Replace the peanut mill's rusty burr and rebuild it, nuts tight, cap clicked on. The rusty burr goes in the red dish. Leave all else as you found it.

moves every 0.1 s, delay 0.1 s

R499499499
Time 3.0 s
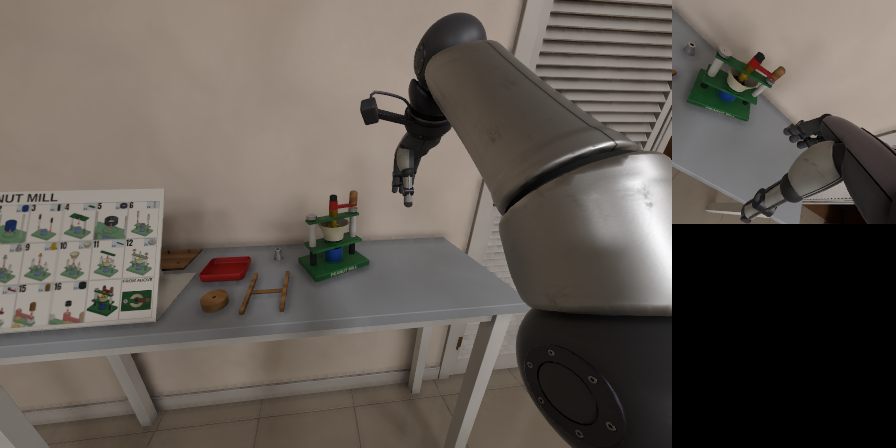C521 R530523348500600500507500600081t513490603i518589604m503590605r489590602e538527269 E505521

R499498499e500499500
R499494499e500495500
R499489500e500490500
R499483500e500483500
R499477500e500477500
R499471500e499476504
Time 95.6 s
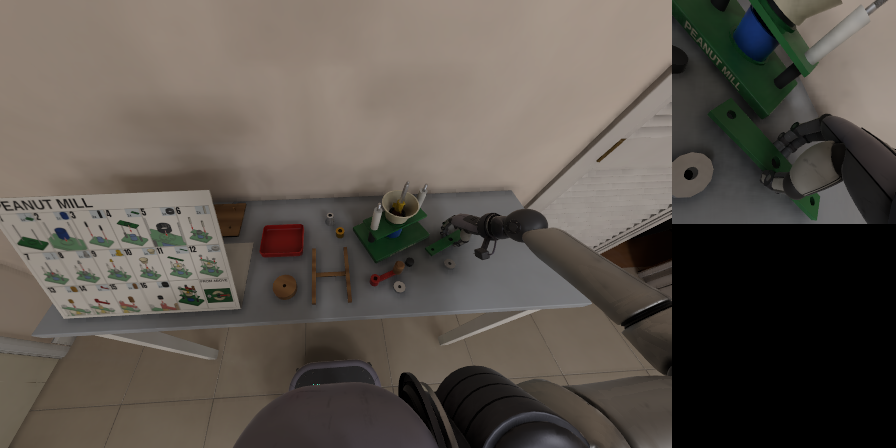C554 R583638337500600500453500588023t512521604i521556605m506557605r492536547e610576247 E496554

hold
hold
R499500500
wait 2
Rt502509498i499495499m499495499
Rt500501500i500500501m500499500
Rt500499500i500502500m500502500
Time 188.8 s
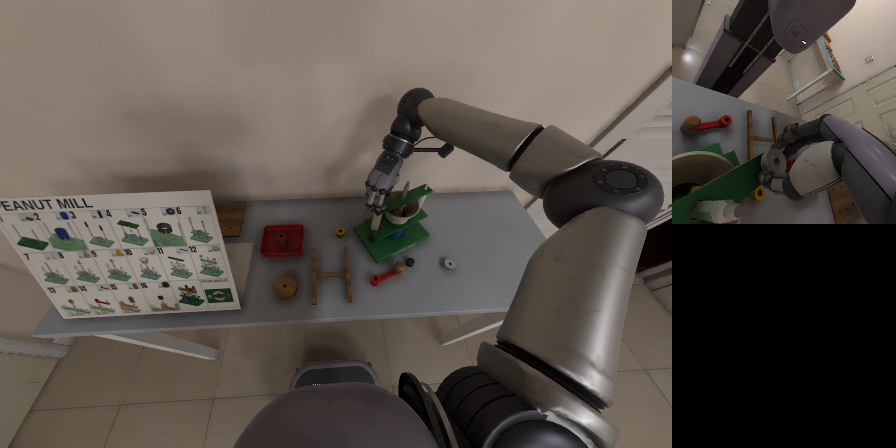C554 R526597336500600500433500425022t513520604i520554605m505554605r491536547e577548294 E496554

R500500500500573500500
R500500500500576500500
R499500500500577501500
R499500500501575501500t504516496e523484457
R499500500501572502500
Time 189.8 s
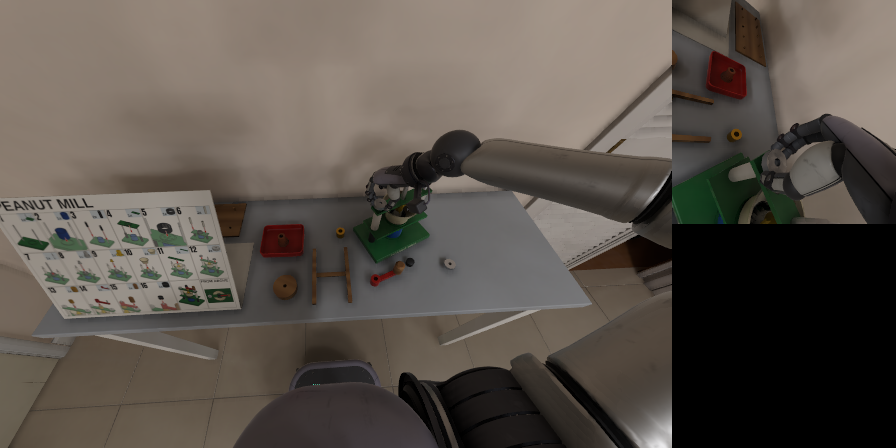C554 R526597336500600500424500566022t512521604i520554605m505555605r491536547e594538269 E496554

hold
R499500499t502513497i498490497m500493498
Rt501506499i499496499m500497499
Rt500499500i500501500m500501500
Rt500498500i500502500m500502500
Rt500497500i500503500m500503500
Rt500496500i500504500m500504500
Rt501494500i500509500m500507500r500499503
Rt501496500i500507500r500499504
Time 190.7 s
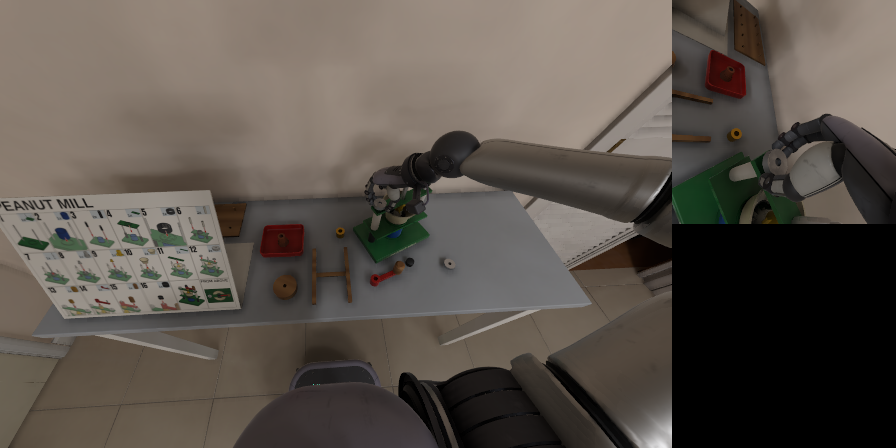C554 R526598336500600500425500566027t512518604i520557605m505558606r491536547e594537269 E496554

Rt501498500r500499504
Rr500499505
hold
R497499502r500499503
R494499505
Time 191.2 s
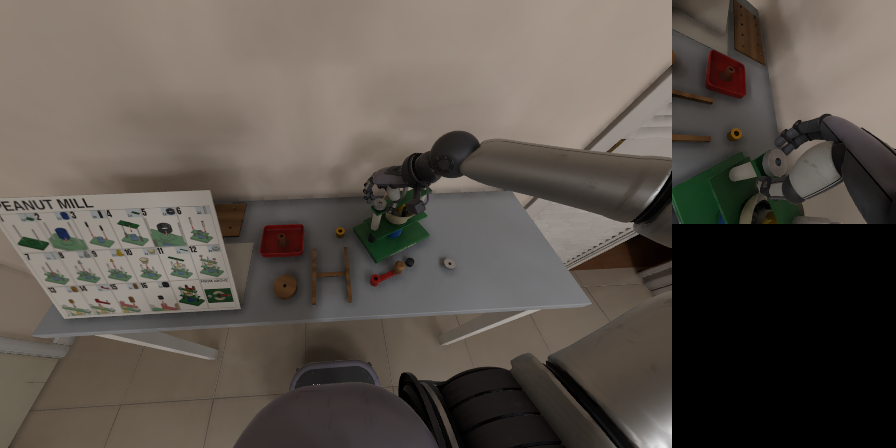C554 R526598336500600500425500566039t513514604i520565606m505565606r491534554e593537269 E496554

R488499504
R484499500
R481499499t500501500
R479499502
R481499509t501506500
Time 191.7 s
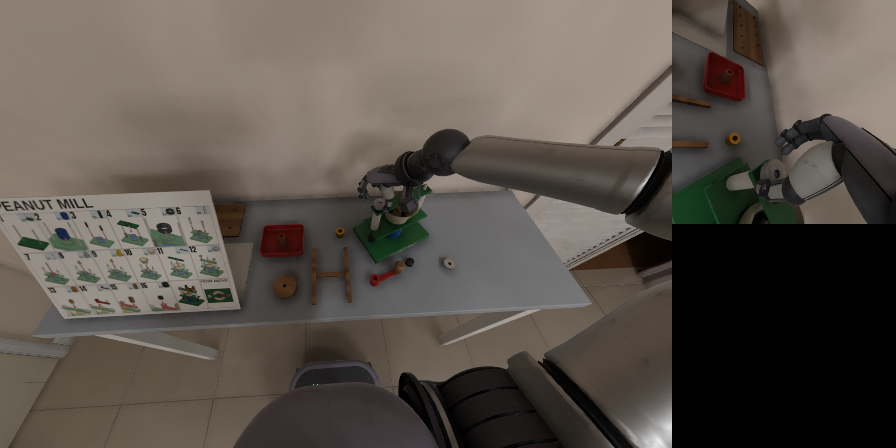C554 R522598337500600500425500566043t512509605i520565606m505565606r491533555e590535271 E496554

R485500517t500508500
R494500521500500500500t499509500
R505500522t496509499
R515500517t493507499
R521501509t492502499
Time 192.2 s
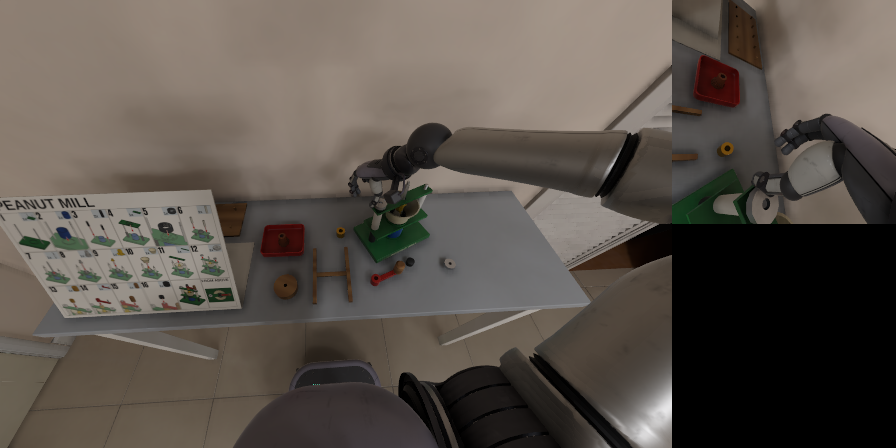C554 R518597342500600500425500566036t519517605i520565605m505565606r491533555e586533276 E496554

R521501498t492498500
R518501489t494494501
R511500482t497491501
R503500479t500489501
R494500480t503489501
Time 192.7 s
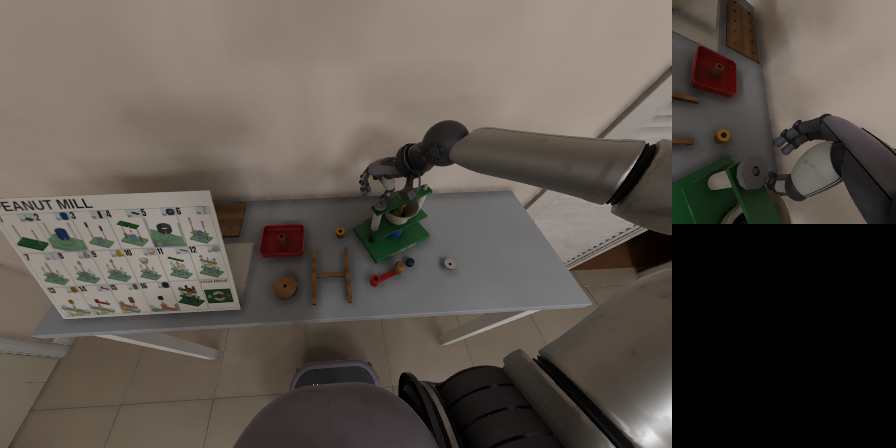C554 R525597342500600500425500566031t507522603i520565606m505565606r491533555e590536273 E496554

R486500483t506491501
R480500490t508495501
R478500498t509500501
R481500508t507504501
R486500516t504507500
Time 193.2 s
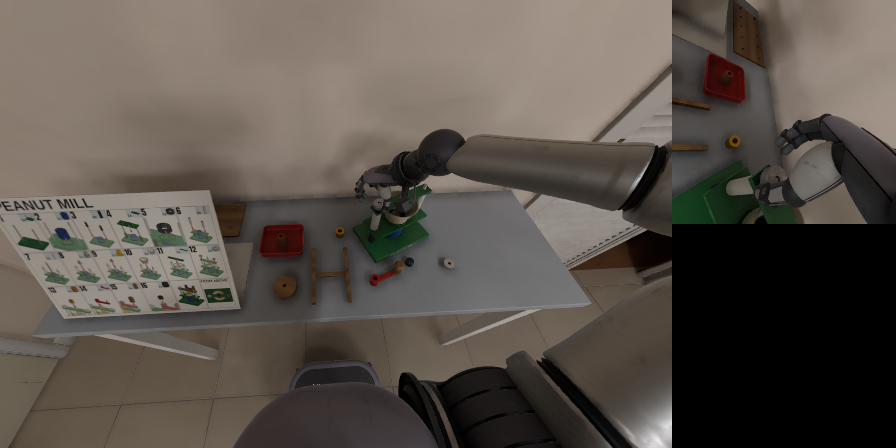C554 R520598337500600500425500566046t512506604i520565605m505565606r491533555e589534272 E496554

R496500520t501507500
R505500521t498508500
R514500516t494507500
R521500509t491504500e513514497
R522501499t489500500
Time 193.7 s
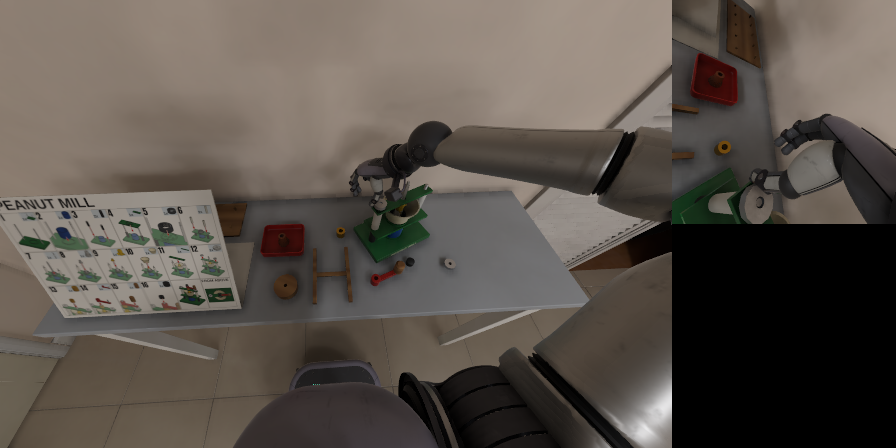C554 R519598343500600500425500566035t522517605i520565606m505565606r491533555e586534277 E496554

R520501489t490494500
R512501482t492490500
R504501478t497487501
R494500479t501488501
R486500483t504491501
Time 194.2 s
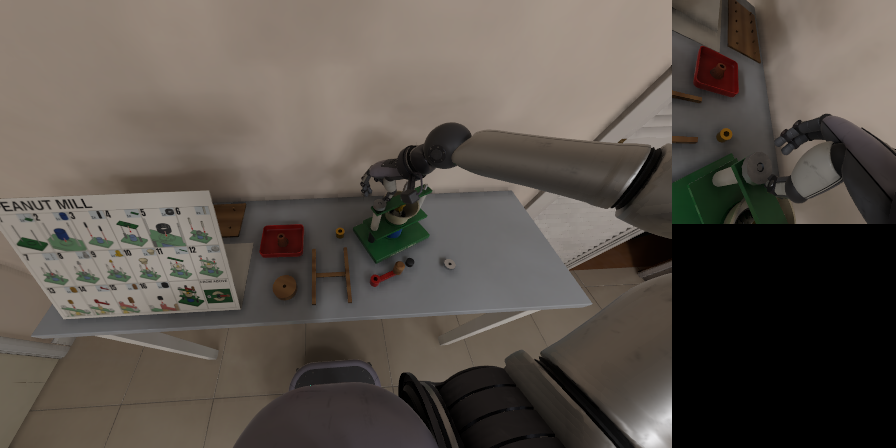C554 R525598341500600500425500566034t506518603i520565606m505565606r491533555e591537272 E496554

R481500490t507495501
R478500499t507500500
R481500508t507504500
R486500516t504506500
R496500520t501510500
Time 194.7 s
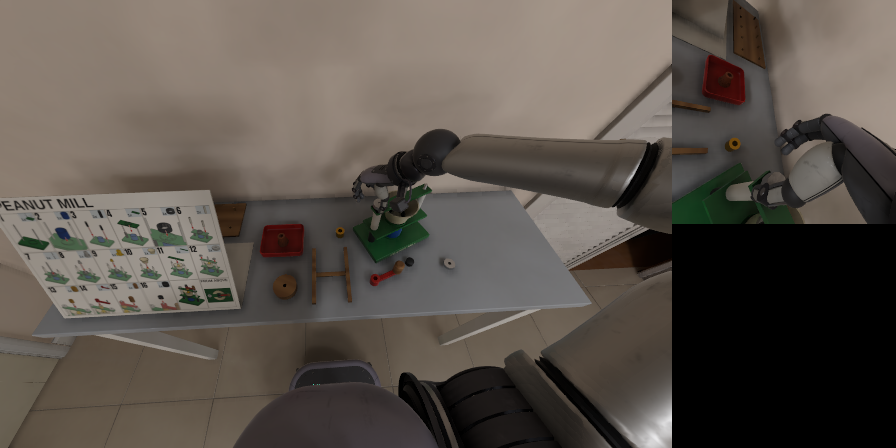C554 R519598338500600500425500566048t513504604i520565605m505565606r491533555e588533273 E496554

R505500521t498511500
R514500517t495511500
R521500510t491507500
R523501500t489502500
R520502489t490496500e518511486
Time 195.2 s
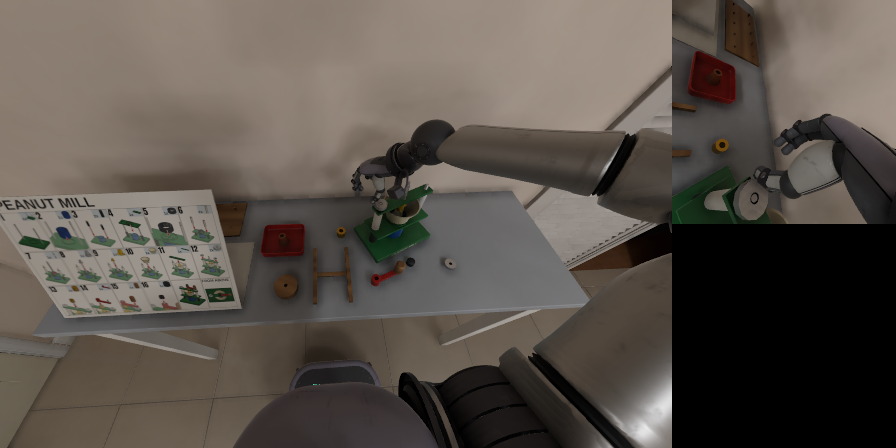C554 R520597344500600500425500566033t521519604i520565605m505565606r491533555e587535277 E496554

R512502482t492491501
R503501478t496488501
R494501479t500487502
R486500483t505489501
R481500490t508494501
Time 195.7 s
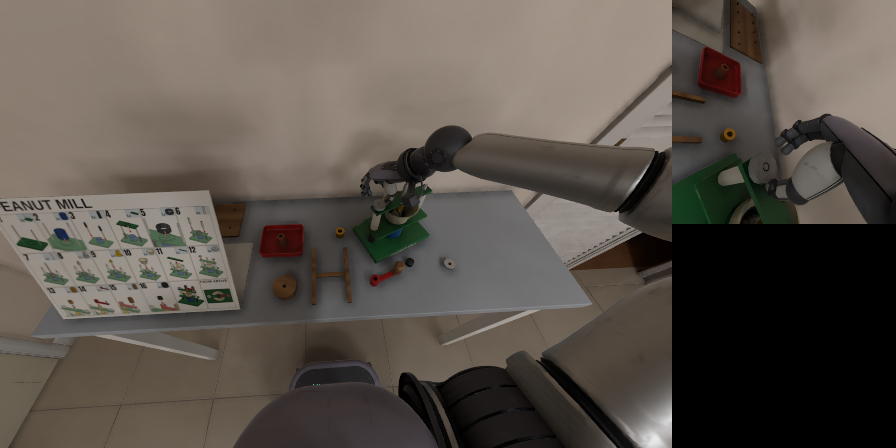C554 R524598339500600500425500566037t503515603i520565606m505565606r491533555e591537271 E496554

R479499499t510499501
R481499508t509504501
R486500516t507508500
R495500520t504511500
R505500521t500512500
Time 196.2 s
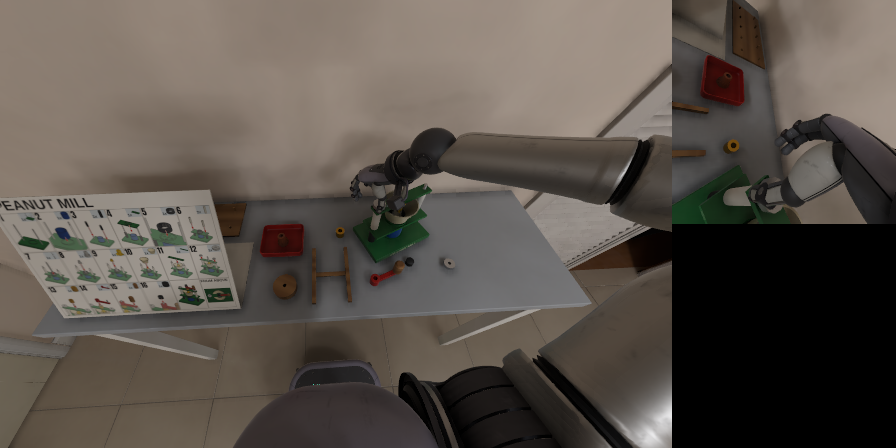C554 R518598339500600500425500566048t516504605i520565605m505565606r491533555e587534275 E496554

R514500517t496511500
R521500510t493508500
R522501499t490502500
R520502489t489496500
R512502482t491491501
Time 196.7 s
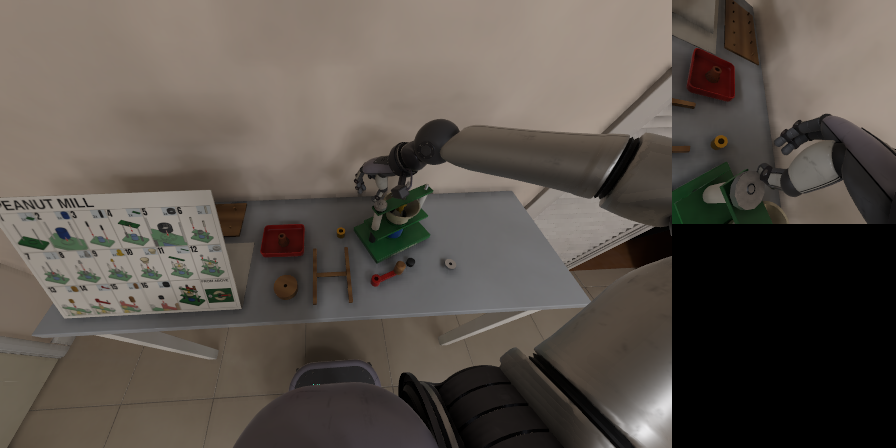C554 R522598344500600500425500566027t518525603i520565605m505565606r491533555e589536275 E496554

R505501478t494487501e512504486
R502501478t500485502e511504487
R504501481t504486502
R504500486t508491501
R503500493t505499501
